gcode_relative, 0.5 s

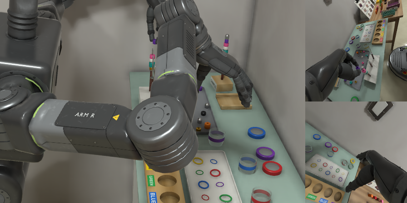R 471 -98 1054, 0 0 -100, 100 0 0, 96, tips 15 -12 123, 21 106 124, 4 106 125, -13 107 122, -28 104 102. L 376 411 986, -14 -11 -98, -64 77 0, 1, tips 15 -36 124, 16 -60 126, 7 -44 71, -10 -41 63, -22 -39 57. Base. Camera 235 -1071 1584, 8 87 -48, 100 -7 4

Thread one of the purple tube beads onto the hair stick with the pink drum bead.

T1 G91 G1 X0.3 Y-0.1 Z-0.2
T2 G91 G1 X-4.7 Y-4.0 Z-14.8 A0.0 B0.0 C0.0 S0.0
